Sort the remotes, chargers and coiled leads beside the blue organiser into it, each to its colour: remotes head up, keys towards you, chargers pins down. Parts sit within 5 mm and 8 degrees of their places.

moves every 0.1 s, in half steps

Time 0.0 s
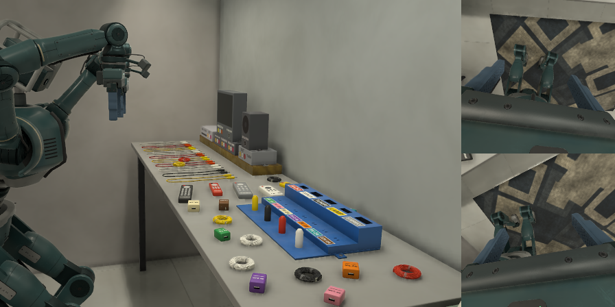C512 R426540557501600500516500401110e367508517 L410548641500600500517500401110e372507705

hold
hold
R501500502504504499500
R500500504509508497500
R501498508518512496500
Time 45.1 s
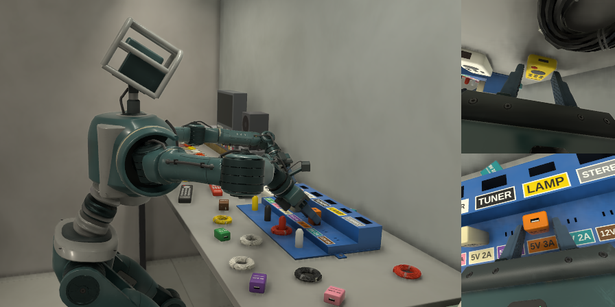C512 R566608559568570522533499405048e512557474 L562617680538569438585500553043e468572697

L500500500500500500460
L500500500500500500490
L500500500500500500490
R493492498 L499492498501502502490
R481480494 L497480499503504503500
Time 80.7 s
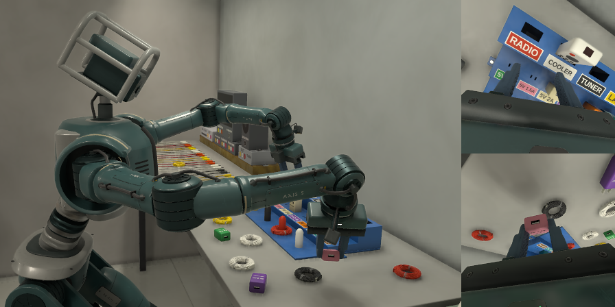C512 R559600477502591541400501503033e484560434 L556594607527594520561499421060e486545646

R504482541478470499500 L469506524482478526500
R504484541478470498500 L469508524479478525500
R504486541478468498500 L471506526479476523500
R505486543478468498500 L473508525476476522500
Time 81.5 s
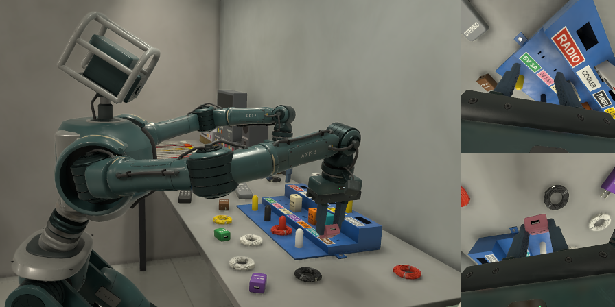C512 R562594495496600509409500459033e497551453 L544597617494599489584499445060e481551654

R510488545479470491500 L477508524472476517500
R510490545481470488500 L477508525472478517500
R513488546481468488500 L479508525471478515500
R513490546483468487500 L481508524471476513500
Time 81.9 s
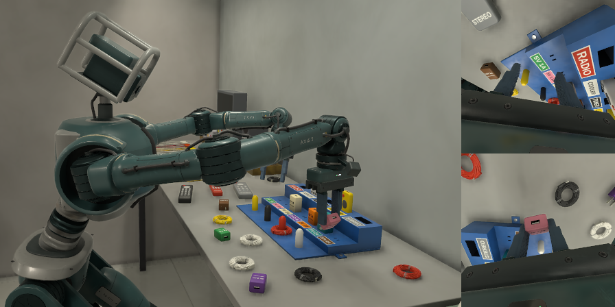C512 R564592504504600495420500440033e501548461 L540599622487594467592499460060e476555660

R514492548482470485500 L481506524471476513500
R512492549483470483500 L482506526470476511500
R514490548486468484500 L484508525469478509500
R514490550486468484500e506482534 L484508527469478507500
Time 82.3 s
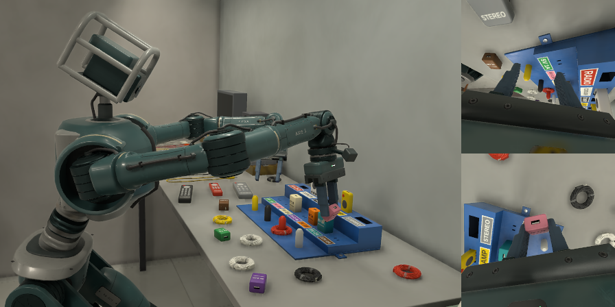C512 R567590514517597486436500423033e503545469 L536600627487583446597499476060e470560667

R515492552487470481500 L484506525469478507500
R513492553486470480500 L486506525470478507500
R515492552489468481500 L487506524474480503500
R516492554491468480500 L493504515484486502500
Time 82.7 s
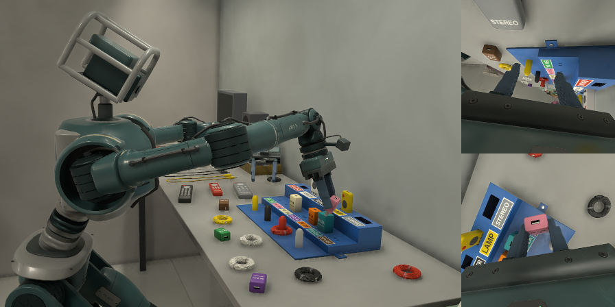C512 R570588525534592482455500411033e504543475 L533602633495570429600499492060e462565672

R514492555491468480500 L496502508492494501500
R514492555492470477500
R514494555492470477500e501492519
R514494556494468479500e501490519
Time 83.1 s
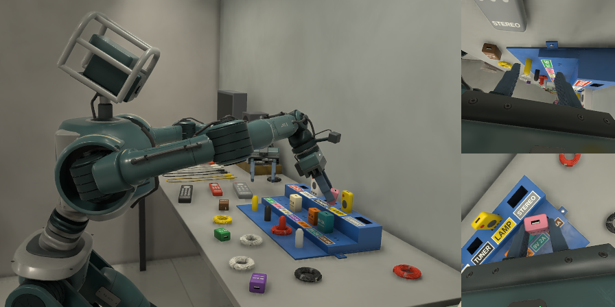C512 R572587537552584487476499403033e505542479 L533602633495568427600499493060e461566673

R513494559496468478500
R513496559498470477500
R511500560498470477500
R511504553499470479500
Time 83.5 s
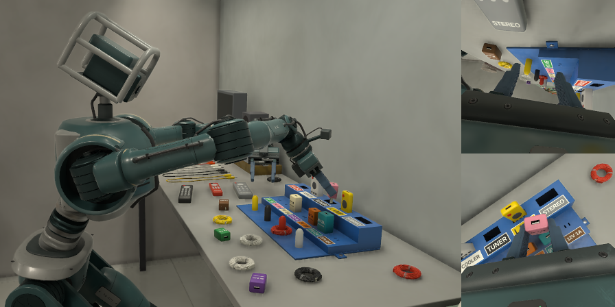C512 R575586550566575498498500400033e505542482 L533602633495569427600499493060e461566673

R508510546499474481500
R505508530501482487500
hold
R501500502
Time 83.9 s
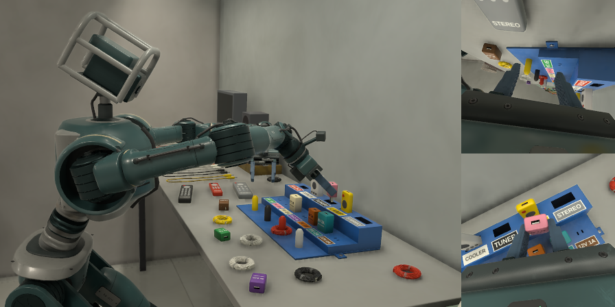C512 R576587555572569506509500400033e506544482 L533602633495569427600499493060e461566673

hold
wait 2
B499501503
B493505515
B485510533
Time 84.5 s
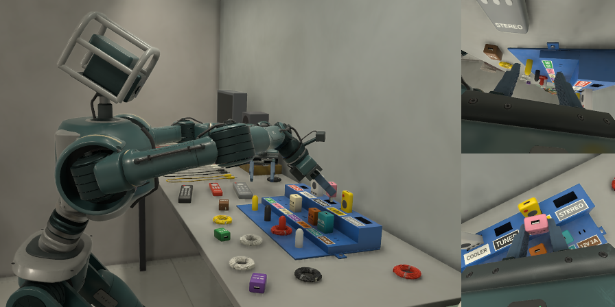C512 R575588558571570507510500401033e506544484 L531602635496569427600500494060e458566674

B476514549
B471517559
B470517562
B474516555
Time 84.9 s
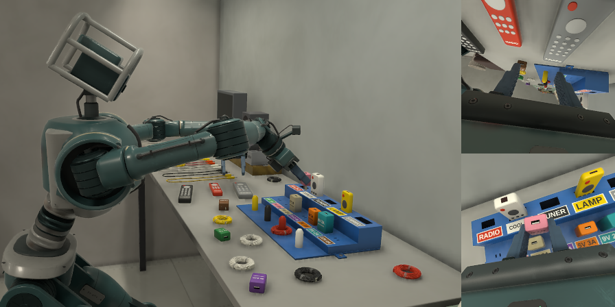C512 R559587589569570518526500403033e503544505 L504602658508569428599499510060e425566685

B481512541
R503500497500500500500 B490506523
hold
R503502497
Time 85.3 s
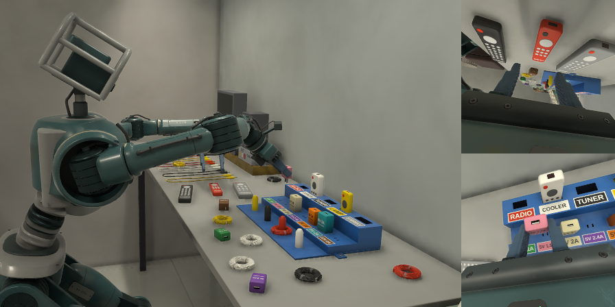C512 R550587603568569524533499406033e500543515 L489602668514568428598499518060e409566688

hold
hold
hold
hold
R500516500 L503514501
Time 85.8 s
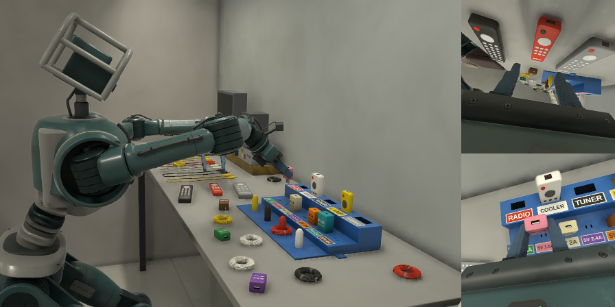C512 R550587602568570524533500406033e501544515 L490602667513569428598499518060e409566688

R501534502 L503526501
R503554501 L503524501
R503562501
R503560501 L500500500
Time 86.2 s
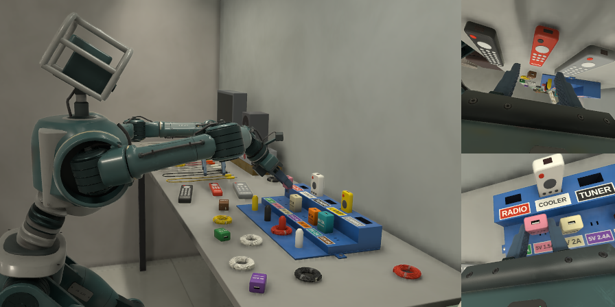C512 R551597603568570524533500406033e502549515 L490605667513569428598499518060e410567688

R501550502e503518508
R500528500e501508504
R500510500
hold
